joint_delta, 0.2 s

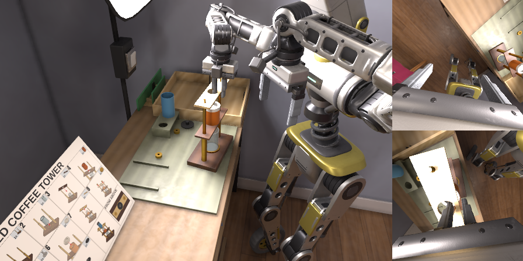R joints 108 66 -90 137 -74 94 -154, 294 -217 1091, 1 2 -100, -72 70 0, 20. L joints 138 41 -98 112 133 -99 72, 312 138 1247, 0 0 -100, 0 -100 0, 110. Torso joints 470. Base. Camera 727 667 1664, -29 -74 -60, -93 37 -1

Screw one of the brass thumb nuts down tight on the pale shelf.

R501501502500502500499500 B500500500
